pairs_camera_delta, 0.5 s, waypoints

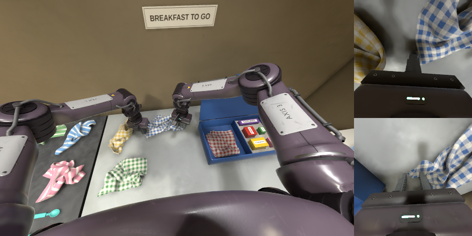R 26 53 757, 0 62 79, -93 -30 23, 33. L -210 87 745, 8 62 78, 99 5 -14, 0. Base. Head -8 52. Camera 668, 0 -61 -79

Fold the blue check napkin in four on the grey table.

R: position x=-2 y=+10 z=+20 rotation rx=+0.1 ry=+0.0 rz=+0.1 | L: position x=+8 y=+7 z=+8 rotation rx=+0.1 ry=+0.0 rz=+0.1 | base forward=+0 left=+0 turn_left=+0.0
